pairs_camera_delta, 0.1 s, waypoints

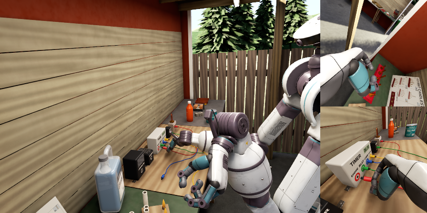R 57 318 1596, -56 73 41, 29 -29 91, 0, tips 24 46 134, 28 66 135, 9 56 79. L 62 240 598, -80 58 14, -28 -57 77, 10, tips 24 -37 133, 26 -80 135, 9 -54 92. Base. Camera 1599, -7 -96 -28

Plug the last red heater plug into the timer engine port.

R: position x=-8 y=+5 z=+12 rotation rx=+0.1 ry=+1.3 rz=+0.3 thumb thumb_x=+1 thumb_y=+7 thumb_z=-3 index index_x=+1 index_y=-6 index_z=-3 middle middle_x=+0 middle_y=+0 middle_z=+1 | L: position x=+1 y=+0 z=-1 rotation rx=-0.1 ry=+0.6 rz=-0.4 grip=-1 thumb thumb_x=+0 thumb_y=+0 thumb_z=+0 index index_x=+0 index_y=+0 index_z=+0 middle middle_x=+0 middle_y=+0 middle_z=-1 | base forward=+0 left=+0 turn_left=+0.0
